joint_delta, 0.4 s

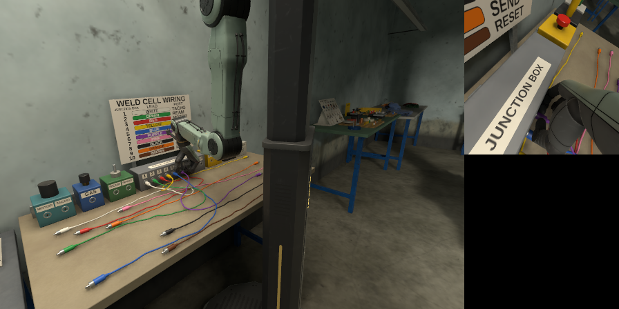R joints 30 -1 102 -9 -95 87, 437 -209 31, 29 38 -88, -37 -80 -47, 0, tips 24 42 127, 29 69 130, 8 54 76, -13 52 67. Torso joints 774. Base. Camera -199 664 458, 36 -88 -30, -93 -37 -3

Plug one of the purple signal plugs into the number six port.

R499496506500500499499t500510495i498489494m500500500r500500500 B500500500
